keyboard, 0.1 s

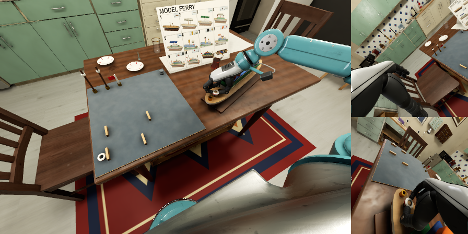R 165 364 381, 0 100 0, -99 0 13, 11, tips 17 29 106, 18 65 108, 6 45 63. L -464 41 16, 0 100 0, 43 0 -90, 96, tips 15 12 123, 21 -106 124, 4 -106 125. Base. Head -26 54. Camera 440, 0 81 58, 100 0 0

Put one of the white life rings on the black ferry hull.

R> f4 x11
